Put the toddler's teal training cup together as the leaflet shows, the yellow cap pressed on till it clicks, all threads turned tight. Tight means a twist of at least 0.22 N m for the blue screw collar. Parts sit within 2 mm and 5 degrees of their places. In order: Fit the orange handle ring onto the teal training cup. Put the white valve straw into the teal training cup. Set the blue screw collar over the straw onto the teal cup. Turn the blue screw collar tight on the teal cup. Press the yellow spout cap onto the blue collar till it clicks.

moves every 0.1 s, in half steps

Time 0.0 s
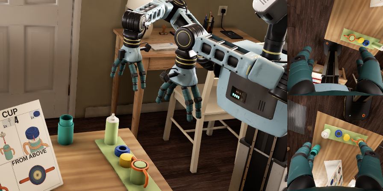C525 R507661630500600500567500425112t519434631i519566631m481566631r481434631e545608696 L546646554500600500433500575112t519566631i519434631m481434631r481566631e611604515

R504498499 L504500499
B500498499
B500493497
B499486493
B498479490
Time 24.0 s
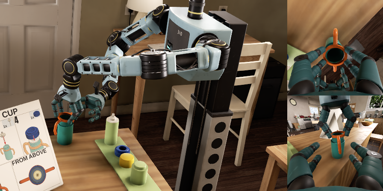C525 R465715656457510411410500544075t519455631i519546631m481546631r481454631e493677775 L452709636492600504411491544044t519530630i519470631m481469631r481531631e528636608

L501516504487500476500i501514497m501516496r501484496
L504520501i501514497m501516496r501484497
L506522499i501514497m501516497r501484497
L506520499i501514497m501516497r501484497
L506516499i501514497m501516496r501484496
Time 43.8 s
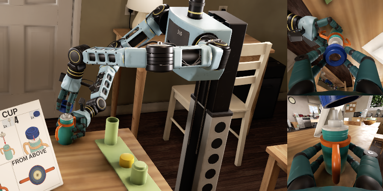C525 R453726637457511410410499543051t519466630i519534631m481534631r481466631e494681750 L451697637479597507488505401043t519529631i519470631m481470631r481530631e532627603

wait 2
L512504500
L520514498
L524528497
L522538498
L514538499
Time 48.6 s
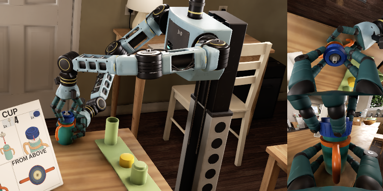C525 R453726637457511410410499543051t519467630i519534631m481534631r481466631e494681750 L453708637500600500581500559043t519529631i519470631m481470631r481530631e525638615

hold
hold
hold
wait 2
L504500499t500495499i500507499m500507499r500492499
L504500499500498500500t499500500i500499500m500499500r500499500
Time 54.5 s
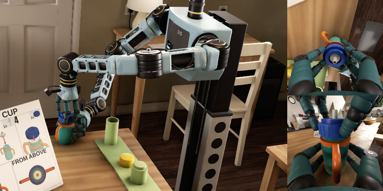C525 R453726637457511410410499543051t519466631i519534631m481534631r481466631e494681750 L453709637500600500459500591044t519529630i519469631m481470630r481529631e525638615

L502500500500644500500e495498507
L502500500500644500500
L502500500500644502500
L502500500500642502500
L502500500500628500500
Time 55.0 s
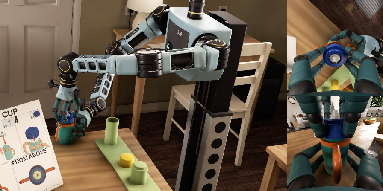C525 R453726637457511410410499543051t519466631i519534631m481534631r481466631e493681750 L453709637500600500554500584044t519529630i519469631m481470630r481529631e525638615

L502500500498606500500
L502498500498570500500
hold
L502498500500514500500
hold
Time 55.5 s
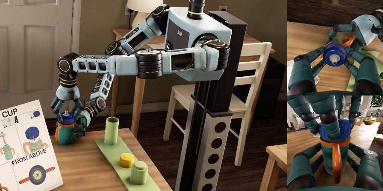C525 R453726637457511410410499543051t519466631i519534631m481534631r481466631e493681750 L453709636500600500587500549044t519529630i519469631m481470630r481529631e525638615

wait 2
Lt500495500i500508499m500508499r500492499
L502498502500496500500t500499500i500499500m500501500r500499500
L502498502500484500500t500502500i500498500m500498500r500502500
L502498502500464500500t500504500i500496500m500496500r500504500
L502500500500428502500t500504500i500496500m500496500r500504500
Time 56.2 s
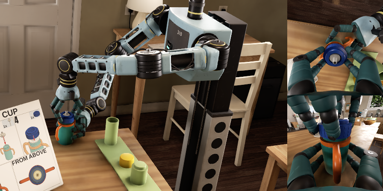C525 R453726637457511410410499543051t519466631i519534631m481534631r481466631e493681751 L453709637500600500584500555049t519532631i519467631m481468631r481532631e525638615

L502498502500394502500
L502498502500370500500i500499500
L504498501500360500500r500502500
L504500501500356500500t499501500m500499500
L504500499500356500500
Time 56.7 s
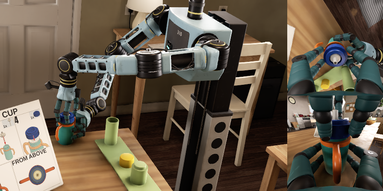C525 R453726637457511410410499543051t519466631i519534631m481534631r481466631e493681751 L453709637500600500515500599054t519535631i519464631m481465631r481535631e525638615

L502498500500356500500m500499500
L502498500500356500500
L502498502500356500500
L502498502500354500500
L504498501500354500500e493490507
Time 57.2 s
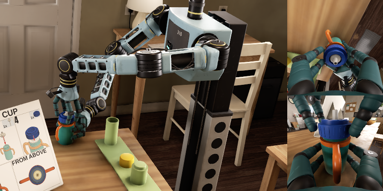C525 R453726637457511410410499543051t519466631i519534631m481534631r481466631e493681751 L452709636500600500424500565055t519535631i519464631m481465631r481536631e525638615

L504500501500354500500
L502500502500356500500
L502498502500356500500
L502498502500356500500
L502498500500354500500
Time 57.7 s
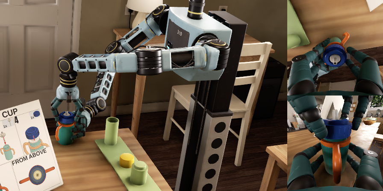C525 R453726637457511410410499543051t519466631i519534631m481534631r481466631e494681750 L452709637500600500404500470055t519535631i519464631m481465631r481536631e524636615

L504498499500354500500
L504498501500354500500
L504498501500356500500
L502498502500358500500
L502498500500372500500
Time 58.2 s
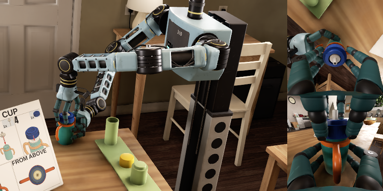C525 R453726637457511410410499543051t519466631i519534631m481534631r481466631e493681751 L453709637500600500465500406055t519535631i519464631m481465631r481536631e524635615

L502498500500394500500
L502500500500430500500
hold
Rt500523495m500460484r500540484
hold
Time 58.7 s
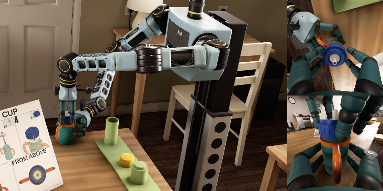C525 R453726637457511410410499543051t519466631i519534631m481534631r481466631e494681750 L452709636500600500522500402055t519535631i519464631m481465631r481536631e524635616

L504498501
Li500499500
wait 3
Lt500495500i500505500m500505500r500495500
hold
L502500502500502500500t500495500i500505500m500505500r500495500
